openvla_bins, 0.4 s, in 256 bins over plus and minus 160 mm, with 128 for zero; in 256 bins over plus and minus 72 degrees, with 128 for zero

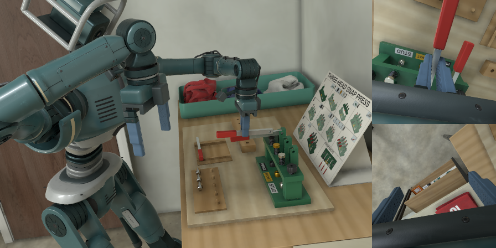R -69 26 800, 12 91 39, 38 -40 83, 110. L 190 25 1248, 3 92 39, -9 -39 92, 10. Base. Camera 735, -12 -91 -39

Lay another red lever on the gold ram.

128 128 128 128 128 128 255 143 147 129 128 133 130 0 128 128 128
